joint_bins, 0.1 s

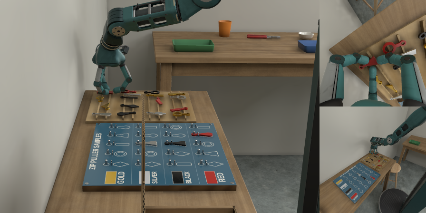R joints 10 30 46 -38 -55 -112, 553 -141 814, 0 0 -100, -48 88 0, 21, tips 0 -19 137, 16 10 137, -17 10 137. Torso joints 787. Base. Camera 461 1393 1302, -4 -94 -33, -100 4 2

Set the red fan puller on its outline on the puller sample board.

128 128 128 128 128 128 32 128 130 128 127 127 128 130 127 128 128 128 128 128
